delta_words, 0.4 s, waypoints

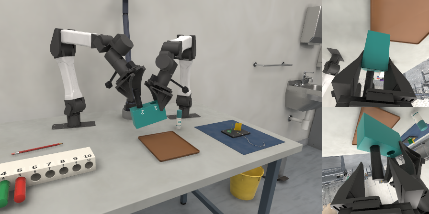R -97 224 875, 67 72 -18, 41 -16 90, 60. L 8 274 909, -40 90 -15, 36 0 -93, 50. Camera 421, 1 29 96, 100 -5 0

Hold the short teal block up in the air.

R left 71 up 15 near 30 tipnear 2 cw 9 tipleft 3 L right 0 close 10
